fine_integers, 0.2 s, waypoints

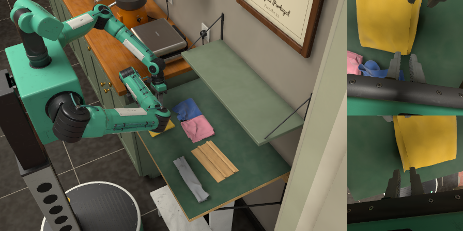R 448 129 66, 12 -24 -96, 0 -97 24, 18. L 549 122 65, -12 -26 -96, 0 96 -26, 17. Base. Camera 25 -1251 1504, 28 63 -72, 89 -45 -5
44803,12915,6580,28902,160,1803,1797,54864,12200,6485,-198,-29930,3999,1739,0,0,0

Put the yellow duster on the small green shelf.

44758,13054,6635,28872,158,1772,1849,54842,12351,6577,-179,-29906,3848,1739,1,1,0
